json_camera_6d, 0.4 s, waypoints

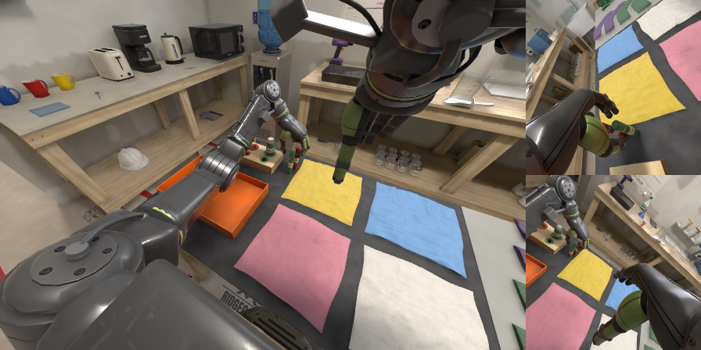R 138 -36 286, 0 71 71, 49 -61 62, 96, tips 15 -12 123, 21 106 124, 4 106 125, -13 107 122, -28 104 102. L 110 -86 657, 0 71 71, -96 -21 20, 42, tips 15 -18 125, 24 -75 125, 6 -75 125, -10 -40 66, -22 -39 59. Base. Head 30 45. Camera 520, 0 -71 -71
{"right": {"position": [0.138, -0.036, 0.286], "rotation": [-0.870, -0.348, 0.350, 0.494, -0.614, 0.616], "gripper": 0.096, "thumb": [0.015, -0.012, 0.123], "index": [0.021, 0.106, 0.124], "middle": [0.004, 0.106, 0.125], "ring": [-0.013, 0.107, 0.122], "little": [-0.028, 0.104, 0.102]}, "left": {"position": [0.110, -0.086, 0.657], "rotation": [-0.291, 0.675, -0.678, -0.957, -0.208, 0.203], "gripper": 0.042, "thumb": [0.015, -0.018, 0.125], "index": [0.024, -0.075, 0.125], "middle": [0.006, -0.075, 0.125], "ring": [-0.010, -0.040, 0.066], "little": [-0.022, -0.039, 0.059]}, "base": [0.000, 0.000, 0.000], "head": [0.515, 0.783]}

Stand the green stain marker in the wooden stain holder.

{"right": {"position": [0.138, -0.036, 0.286], "rotation": [-0.870, -0.348, 0.350, 0.494, -0.614, 0.616], "gripper": 0.096, "thumb": [0.015, -0.012, 0.123], "index": [0.021, 0.106, 0.124], "middle": [0.004, 0.106, 0.125], "ring": [-0.013, 0.107, 0.122], "little": [-0.028, 0.104, 0.102]}, "left": {"position": [0.110, -0.076, 0.667], "rotation": [-0.291, 0.676, -0.678, -0.957, -0.208, 0.204], "gripper": 0.042, "thumb": [0.015, -0.018, 0.125], "index": [0.024, -0.075, 0.125], "middle": [0.006, -0.076, 0.125], "ring": [-0.010, -0.041, 0.066], "little": [-0.021, -0.039, 0.059]}, "base": [0.000, 0.000, 0.000], "head": [0.515, 0.783]}
